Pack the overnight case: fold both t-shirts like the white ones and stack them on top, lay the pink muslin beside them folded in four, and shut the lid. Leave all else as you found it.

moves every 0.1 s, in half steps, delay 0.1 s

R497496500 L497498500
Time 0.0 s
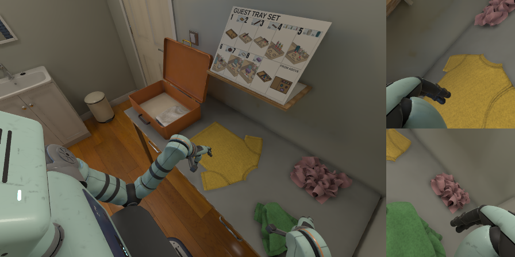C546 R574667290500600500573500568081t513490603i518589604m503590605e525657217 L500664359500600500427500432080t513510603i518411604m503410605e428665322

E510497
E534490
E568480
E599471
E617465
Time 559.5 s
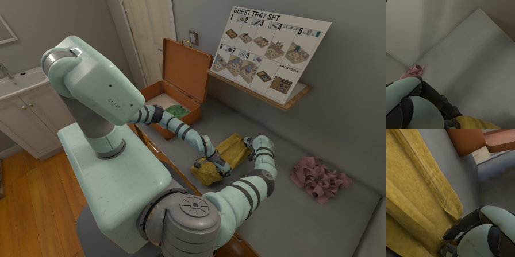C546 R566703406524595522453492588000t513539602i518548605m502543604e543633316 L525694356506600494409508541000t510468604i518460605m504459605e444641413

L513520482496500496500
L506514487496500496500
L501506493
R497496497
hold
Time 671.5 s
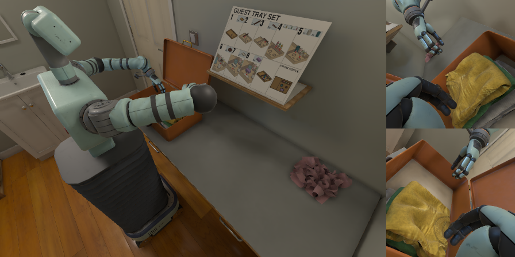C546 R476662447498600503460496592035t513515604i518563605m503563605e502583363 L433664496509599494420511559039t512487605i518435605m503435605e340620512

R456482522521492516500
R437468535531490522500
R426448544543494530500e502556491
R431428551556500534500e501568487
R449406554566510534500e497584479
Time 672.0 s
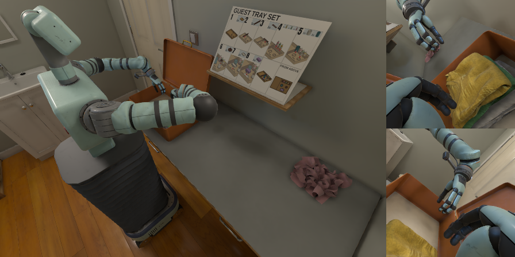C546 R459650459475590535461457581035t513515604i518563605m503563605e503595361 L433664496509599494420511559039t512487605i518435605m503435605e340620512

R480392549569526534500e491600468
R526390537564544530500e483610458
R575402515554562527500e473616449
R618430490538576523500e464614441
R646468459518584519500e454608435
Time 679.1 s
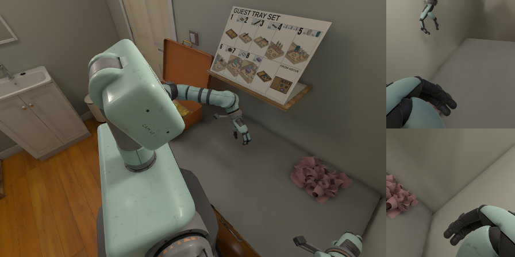C546 R596656279530594516582466546035t513515604i518563605m503563605e514665224 L545665387506599491442511580039t512487605i518435605m503435605e459619430

hold
hold
hold
hold
hold
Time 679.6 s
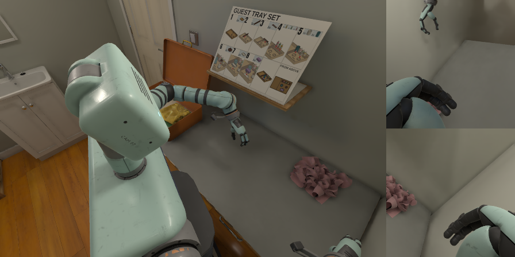C546 R595655277530594517582466546035t513515604i518563605m503563605e514665225 L544664386506599491442511580039t512487605i518435605m503435605e459620429

hold
hold
R500500504500498500500 L507496494499494497500
R508504517499496502500 L522500495497486497500
R513508525499494502500t500505500i500497500m500498500 L535502491497480497500
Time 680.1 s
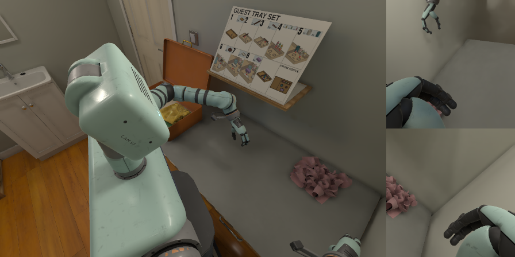C546 R595655278530594517582466547035t513515604i518563605m503563605e514665225 L545664385508599491439512578039t512487605i518435605m503435605e459620429

R514512533499494502500t500501500i500499500m500499500 L541504488495474496500
R514514533500494500500t500506499i500496499m500498499 L541504483496472494500
R514518533500492500500t500499500i499500500m500499500 L540506481497472492500
R516518533500492500500t500499500 L540506481497472492500
R518522537499494502500i500502501m500501501 L542510480496472494500
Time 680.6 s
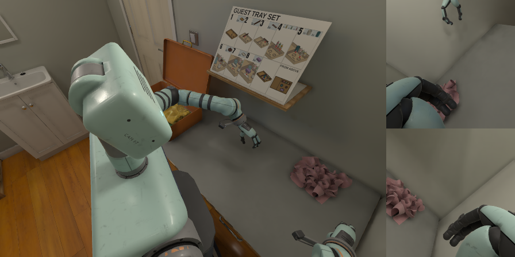C546 R599660287527595518579467552030t513519604i518561605m503561605e519664229 L556666381514598490422517561039t512487605i518435605m503435605e464624426

R520524538499494502500i501500500m500499500 L543512478496472494500
R519524540499492502500m500499500 L543512478496470494500
R521526540499492502500t500505499i500496499m500498499 L542514475497470492500
R522528539499494502500t500501500i500498500m500499500 L541514472497472492500
R522530539497494501500t501506499i499496499m500497499 L541518472499472493500
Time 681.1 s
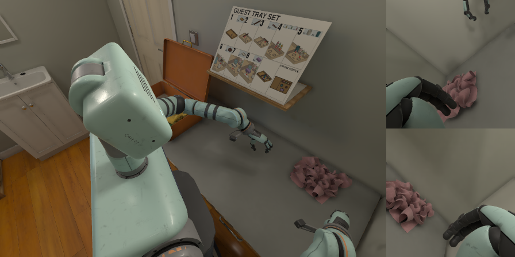C546 R606669300524595518576470558027t513520604i518559605m504560605e525663237 L570671375523597491409525535039t512487605i518435605m503435605e473634418

R525534542497494501500t500499501i500500501m500499501 L542524471501470494500
R528538545499494502500t500503500i500498500m500499500 L543530469500470496500
R530540546499494502500t501510498i500493499m500496499 L544532470500470496500
R530544546499494502500t500499500i500500501m500499500 L543536467501472494500
R530546544499496502500t500498500i500501500 L542538466501472494500
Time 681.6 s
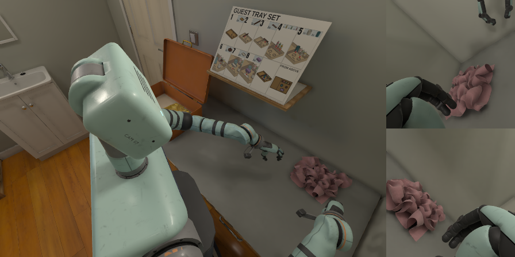C546 R614681312520596518573473563017t513526603i518554605m504557605e532661245 L583680367529596497405529509039t512487605i518435605m503435605e481648400

R523536537499496502500t499495502i500504501 L533530471500478496500
R515524524 L521520479501484498500
R507510514i500501500 L509510491
hold
L497496501501500498500
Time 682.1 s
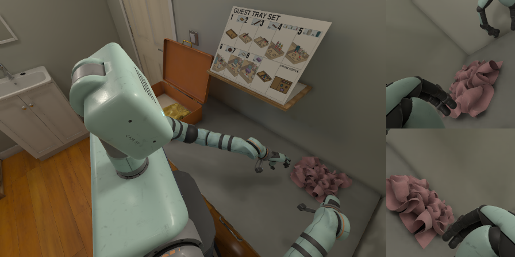C546 R619688318519597518572474564025t513521605i518558605m504558605e536658250 L589685362530595501405530497039t512487605i518435605m503435605e484652390

Rt500500499
hold
L498498499
hold
L497496501
R498494499e502508505 L497494501e504506502
Re503518503 Le505514504
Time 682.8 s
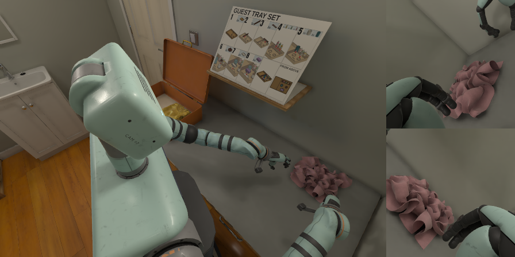C546 R618687318519596518572474564025t513521604i518558605m504558605e536658251 L589685362531595501405531497039t512487605i518435605m503435605e484652390

Re506526501 Le507522508
R498494499e509530500 Le509528509
Re511534500 Le509532509
Re512538503 Le512536508
Re514538504 Le514538508
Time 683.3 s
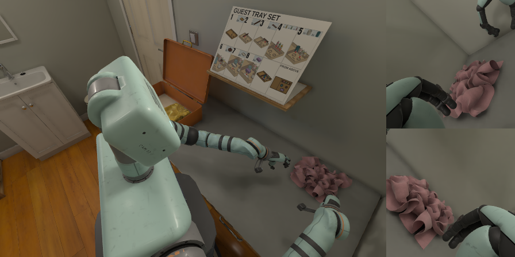C546 R618687318519596518572474564025t513521604i518558605m504558605e538668251 L589685362531595501405531497039t512487605i518435605m503435605e486661392

Re516538503 Le514536508
Re516534503 Le514534508
R498496499e515530505 Le515530507
R498498499e514526504 L498498499e513524506
Re512518503 Le510518502
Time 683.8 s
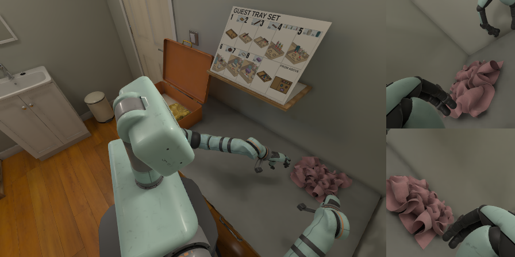C546 R618687318519597518572474564025t513521604i518558605m504558605e541678251 L589685362531595501405531497039t512487605i518435605m503435605e489670394

R497498501
hold
hold
hold
hold
